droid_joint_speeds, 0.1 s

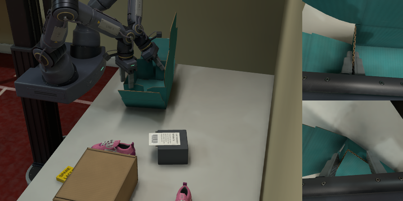R joints 13 32 36 119 -48 54 7, 376 -131 113, -1 0 -100, -75 66 0, 60. L joints 4 43 27 126 -116 50 -60, 471 113 75, 59 7 -81, 11 -99 0, 2. Torso joints 492. Base. Camera 961 -1693 1046, -25 81 -53, 96 28 -2

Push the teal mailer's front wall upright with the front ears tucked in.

[-0.02, -0.20, -0.09, 0.26, 0.12, -0.18, 0.56, 0.46, 0.00, 0.00, 0.00, 0.01, 0.00, 0.00, 0.00, 1.00, -0.001, 0.000, 0.000, 0.00]
